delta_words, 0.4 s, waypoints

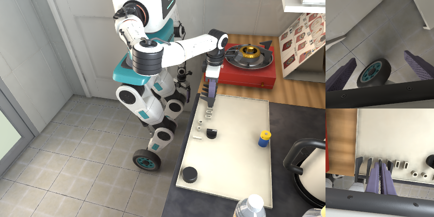R 158 664 754, 0 100 0, -28 0 -96, 5. L 52 1224 1381, -4 100 -5, 70 -1 -72, 128. Base. Camera 1512, -5 69 72, 100 8 0

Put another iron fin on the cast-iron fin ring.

R up 9 tipaway 0 close 5 L right 0 B500500500
